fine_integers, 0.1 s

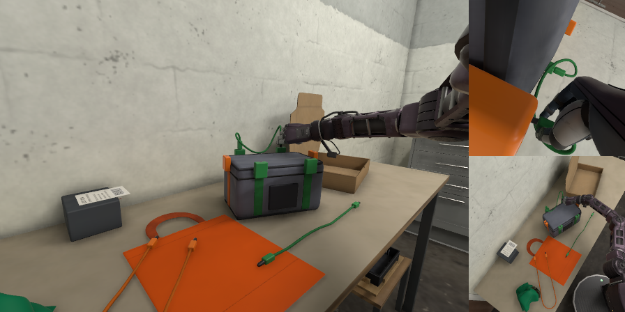R 180 -772 183, 42 -85 -33, 90 43 4, 3, tips 9 28 104, 13 50 106, 6 37 53, -9 36 47, -18 35 43. Base. Camera 281 26 314, 7 -97 -22, -100 -8 1
18042,-77158,18275,10776,16607,-7153,319,854,2788,10388,1339,5004,10557,578,3729,5296,-885,3570,4728,-1837,3502,4313,0,0,0

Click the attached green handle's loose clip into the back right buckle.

18043,-77292,18064,10784,16627,-7169,814,1112,2336,10383,1338,5411,10556,574,3732,5290,-902,3594,4717,-1806,3504,4315,-6,1,3
